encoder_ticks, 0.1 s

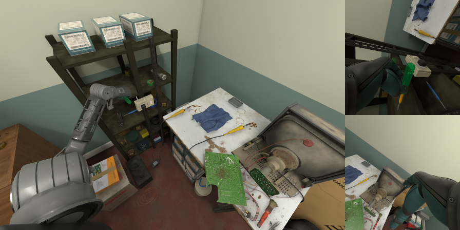R joints 115 28 -74 80 -102 98 -130, 586 -112 1385, 0 0 -100, 100 0 0, 96, tips 15 -12 123, 21 106 124, 4 106 125, -13 107 122. L joints -25 32 61 109 42 -67 -50, 299 750 994, 2 59 -81, -100 3 -1, 13, tips 15 -33 124, 20 -65 126, 5 -57 126, -12 -52 122. Torso joints 389. Base. Head 55 50. Camera 204 63 1549, 37 53 -77, 82 -57 0
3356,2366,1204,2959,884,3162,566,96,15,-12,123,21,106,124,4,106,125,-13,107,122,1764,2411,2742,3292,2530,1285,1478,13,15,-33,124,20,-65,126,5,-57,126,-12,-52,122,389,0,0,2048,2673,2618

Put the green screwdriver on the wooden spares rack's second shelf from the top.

3356,2365,1204,2958,884,3162,566,96,15,-12,123,21,106,124,4,106,125,-13,107,122,1795,2466,2756,3172,2561,1310,1425,0,18,-59,113,20,-45,119,5,-47,121,-12,-52,122,389,0,0,2048,2673,2618
